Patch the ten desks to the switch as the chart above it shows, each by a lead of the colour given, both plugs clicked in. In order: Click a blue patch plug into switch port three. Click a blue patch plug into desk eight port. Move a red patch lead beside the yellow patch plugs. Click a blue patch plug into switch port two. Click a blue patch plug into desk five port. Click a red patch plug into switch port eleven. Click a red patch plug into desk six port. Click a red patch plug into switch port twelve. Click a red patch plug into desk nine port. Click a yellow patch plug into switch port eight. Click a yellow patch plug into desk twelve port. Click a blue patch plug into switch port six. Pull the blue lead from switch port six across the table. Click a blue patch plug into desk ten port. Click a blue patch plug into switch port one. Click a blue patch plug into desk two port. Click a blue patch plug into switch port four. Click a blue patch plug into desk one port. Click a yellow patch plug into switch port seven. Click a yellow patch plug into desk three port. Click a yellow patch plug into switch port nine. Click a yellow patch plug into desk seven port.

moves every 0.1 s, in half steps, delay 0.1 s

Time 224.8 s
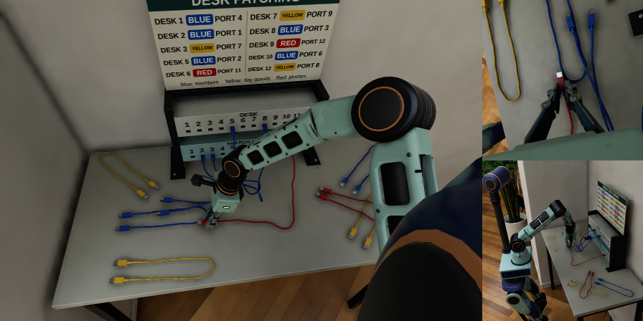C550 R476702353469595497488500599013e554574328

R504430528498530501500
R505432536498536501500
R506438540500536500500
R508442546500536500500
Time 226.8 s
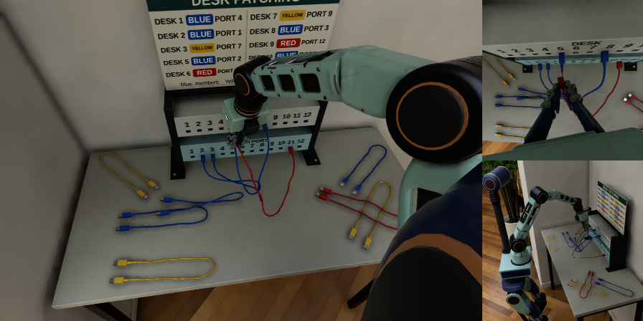C550 R498653390490595530595500530013e548549301

R525500528502530499500
R518502532502520499500
R509504535500512500500
R502506527
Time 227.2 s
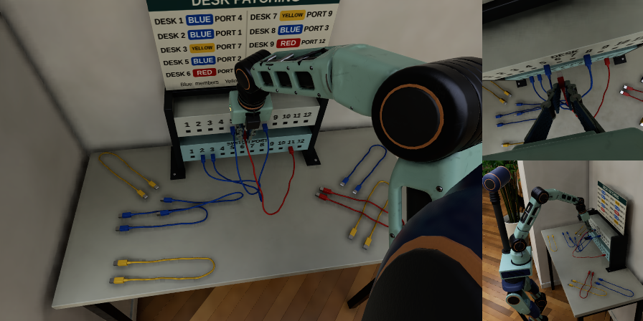C550 R503653396496595531599500514013e545552304

R501506516
R500504508
R500504506
hold
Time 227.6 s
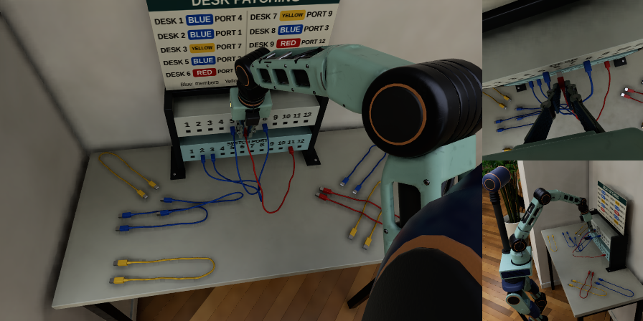C550 R503655399496595531599500514013e545554306

hold
hold
R499504502
R497508505
R497508505
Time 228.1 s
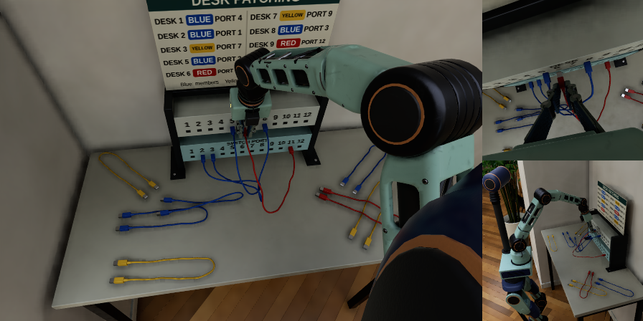C550 R502655399496595531599500514013e545554307

R500506506
R500506508
R500508508
R500504508
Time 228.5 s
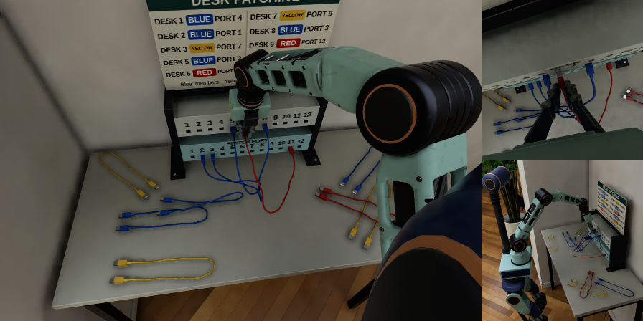C550 R502657401496595531599500514013e544555309

R499502509
R498502513
R498502515
R498502520
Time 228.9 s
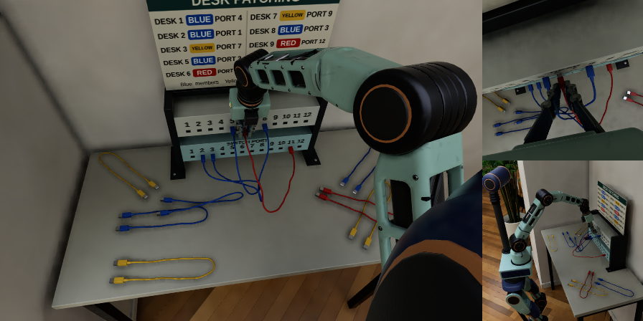C550 R502657403496595531599500514013e544557310

R497502524
R497502530
R495502531
hold
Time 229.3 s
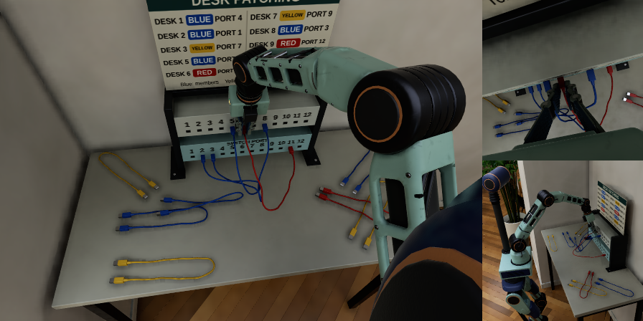C550 R502657404496596529599499514013e543559313

hold
R497504518
R499504509
R499504504
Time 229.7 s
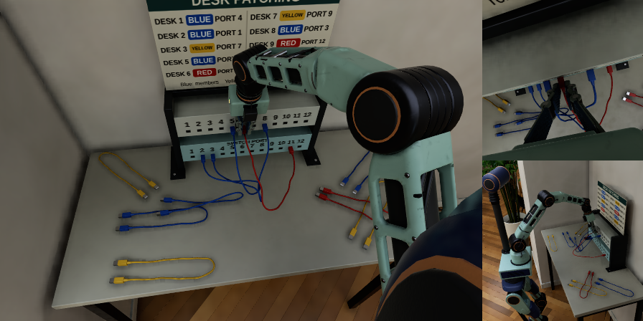C550 R502657404496596529599500514013e543558312

R500502500
hold
hold
R499502498
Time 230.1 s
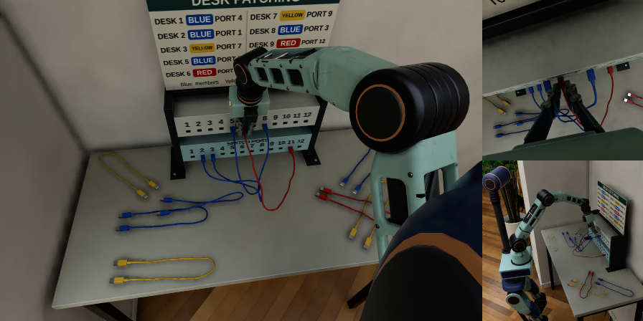C550 R502657404496595531599500514013e544557311

R500502494
hold
hold
R500502494498500499511
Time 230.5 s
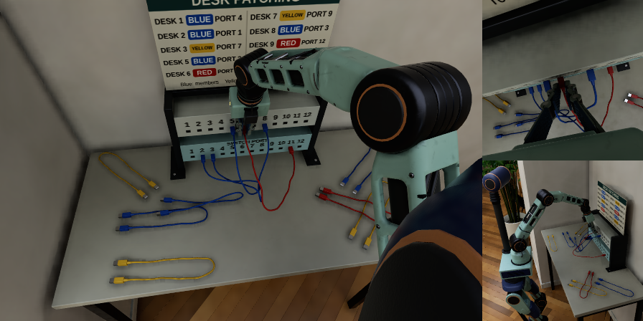C550 R502657404496595532599500514013e544557310

hold
R500500494498500501500
hold
R502496499
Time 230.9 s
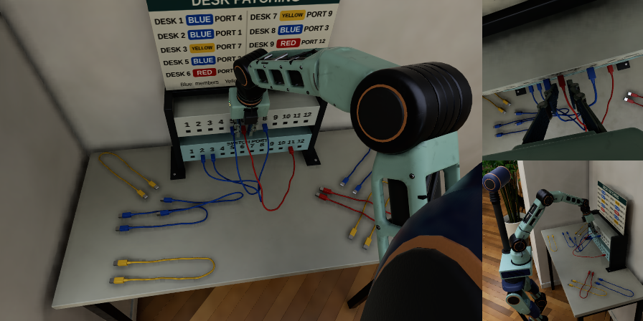C550 R502657403496595531599500514024e544557310

R504480493
R512464484500496500500
R535466470502486499500
R562480462502478499503
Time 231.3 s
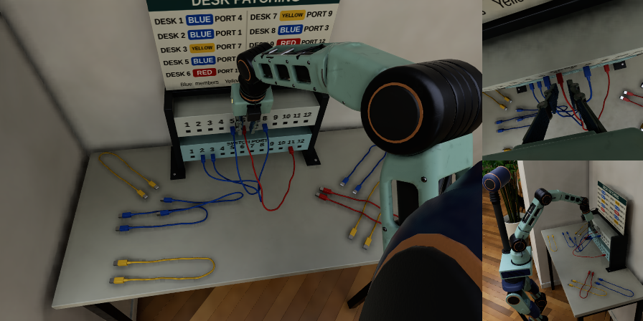C550 R505651400494595531598500518024e548552305

R578506461502472501500
R582532466502470501500e566482476
R585548472502470501500
R584550474502470501500
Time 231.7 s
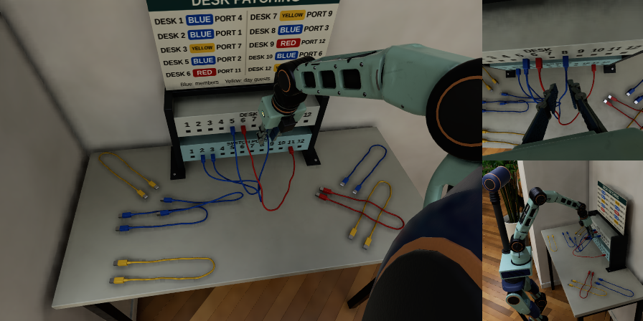C550 R521655393487594532593500537027e558548299

R582548473502468501500
R582548473500468500500
R584550472500470500500
R582550473502470501500
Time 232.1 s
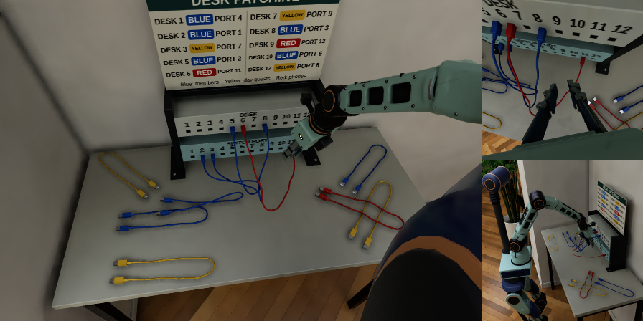C550 R542667386478593529580500560027e576549298

R584550472502468501500
R582548473501468502500
R580552473501470502500
R578554476502470501500
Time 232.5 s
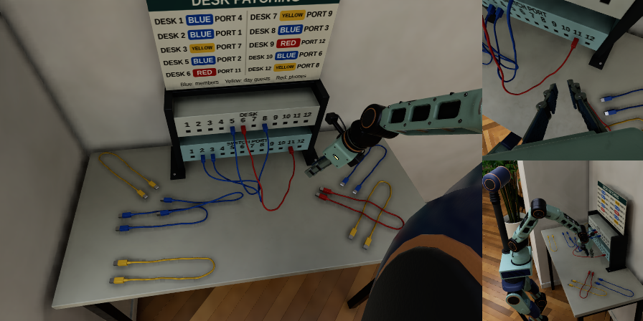C550 R557677381471592525566500575027e591554298

R569556479502472501500
R554556484501476502500
R531548491501486502500
R515540495500494500500
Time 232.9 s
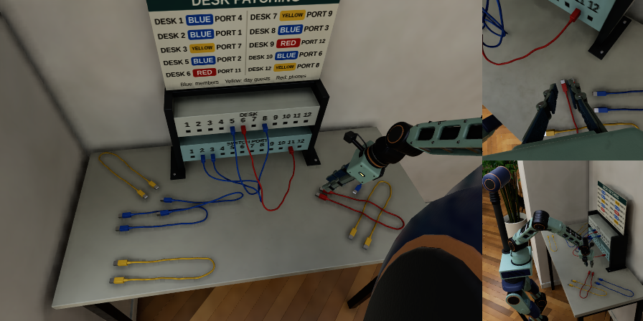C550 R571689377464591520550500587027e609564299

R506522498
hold
hold
hold
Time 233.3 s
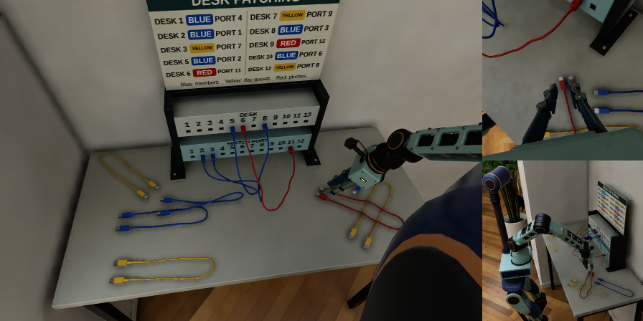C550 R572693376464591520549500587027e611568300

R510510493492500488492
R523522485486500475500
R526526482484500467500
R528528481482502468500
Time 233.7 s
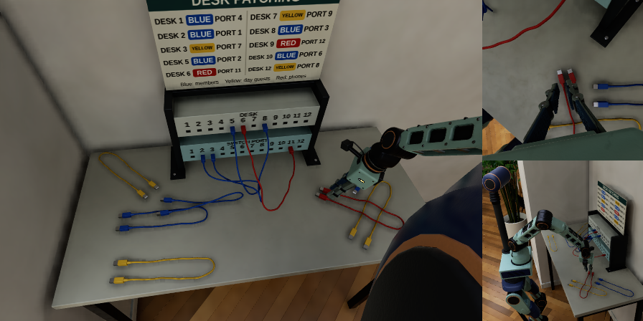C550 R575696374475596513549500587019e605566304

R521532487483502472500
R514536491487500477500
R507532496493500485500
R503524497
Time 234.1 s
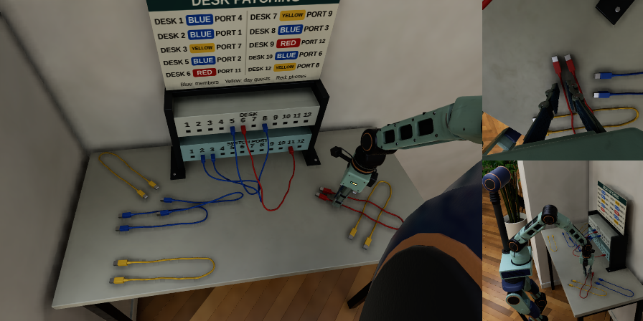C550 R579704372494600503549500587019e591566314

R502512499499500498500
hold
hold
R499502498500500500481
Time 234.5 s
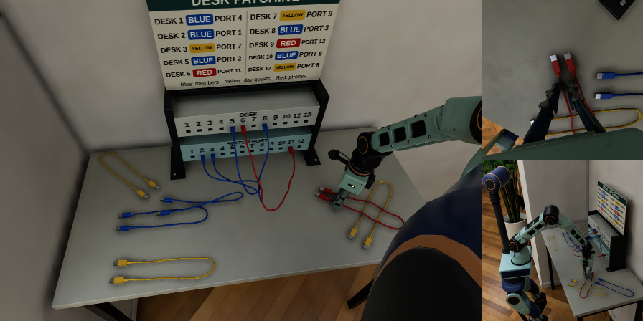C550 R579706371495600502549500587019e590567315

hold
R500500500
hold
hold
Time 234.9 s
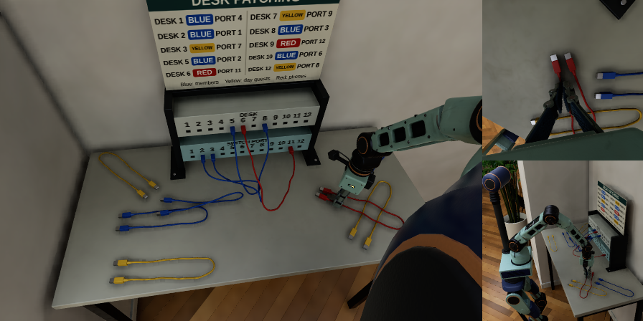C550 R579706371495600502549500587004e590567315

R500500500
hold
hold
R500496500500484500500
R500492500500466500500
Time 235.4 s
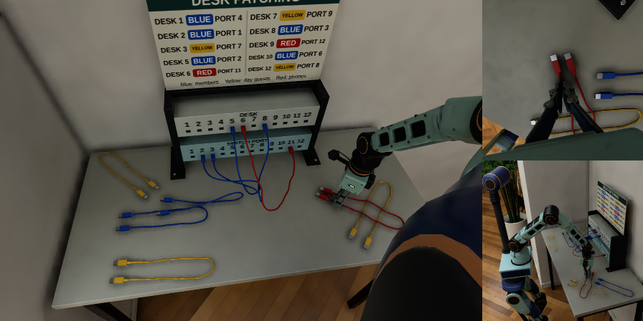C550 R579706371495600502548500588004e591567315

R500496500500462500500
R501502502500464500516
R501504502500478500500
hold
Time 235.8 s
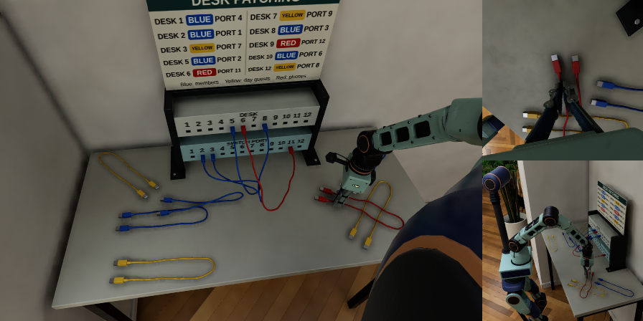C550 R579705372495600501522500597010e594568315

hold
R500496500
R499482498502500506500
R496466499504500511506
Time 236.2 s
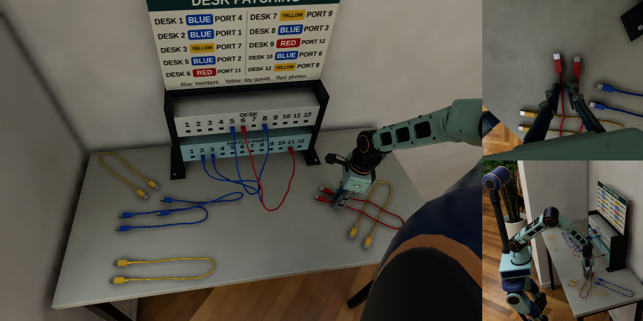C550 R579704372494600501521500598020e595567313

R486462502505502522500
R475466506506504532500
R473472506508502533500
R471476507507502531500
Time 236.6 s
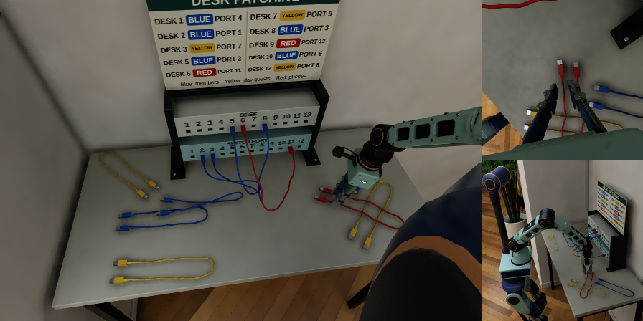C550 R576697372477597506523500597026e606567305

R475482506506502525500
R483488505504502520500
R490494503
R496500501501500504500
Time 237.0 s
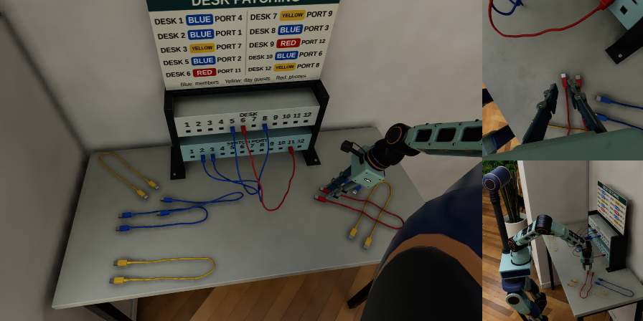C550 R571693373462592509524500597026e613570302

hold
hold
R501522502500508500500
R497542505500516500500
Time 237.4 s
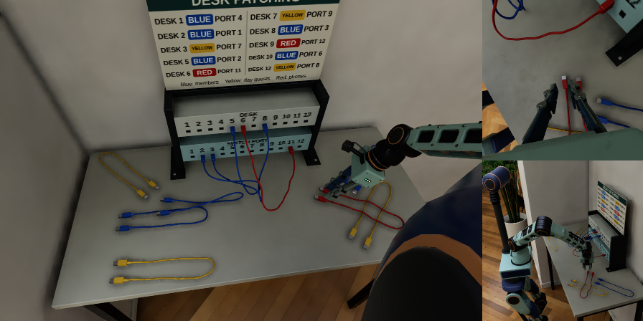C550 R571693374461591510525500597026e614572302

R497550505500516500500
R499544502500512500500
R500532500500508500500
R500520500
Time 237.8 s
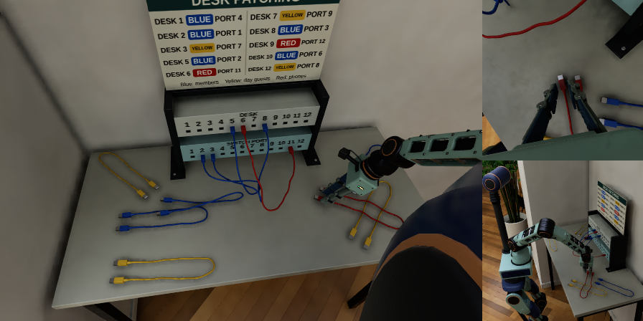C550 R570703374462591514535500594026e614576306

R500510500
hold
hold
R500504500500500500490
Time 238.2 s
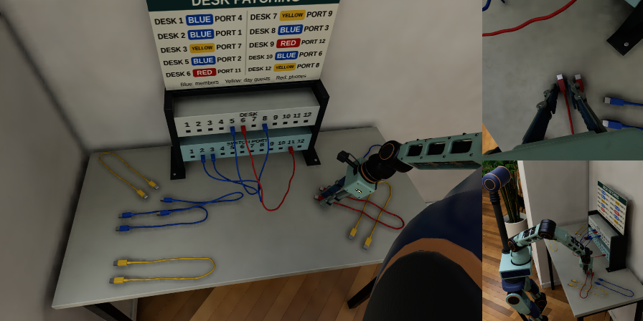C550 R570705374462591514536500593026e614576307

R500504500500500500490
R501506502502500499490
R501504502502500499491
R501504502500500500492
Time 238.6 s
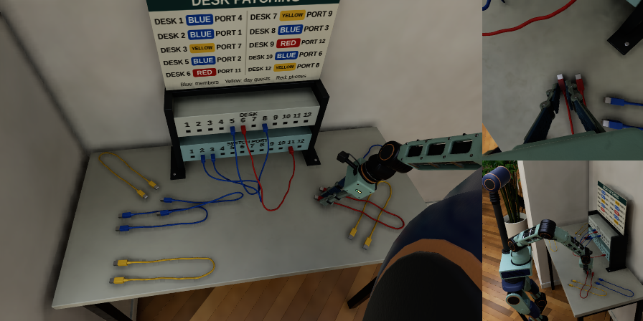C550 R570705374462591515536500593014e614577307

R501504504500500500493
R501504504502500499493
R501504504501500498493
hold
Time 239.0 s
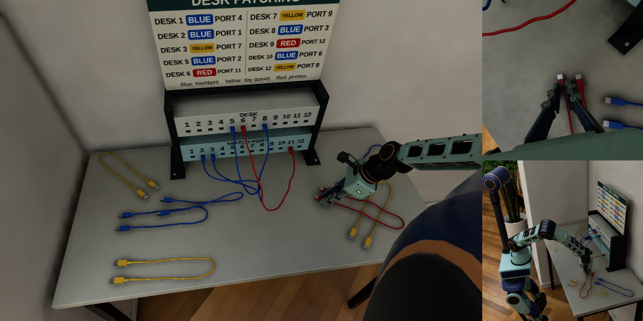C550 R570705374461591515536500593013e614577307

hold
R501480504
R500458506500504500500
R494448508500516500500
